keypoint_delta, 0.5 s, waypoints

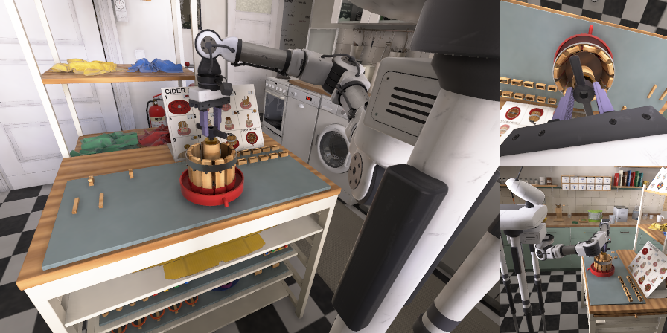R -101 254 659, 0 100 0, -64 0 -77, 36. Base. Camera 477, 3 49 87, 100 -5 0

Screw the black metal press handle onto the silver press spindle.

R501501500483500454515500548 B500500500
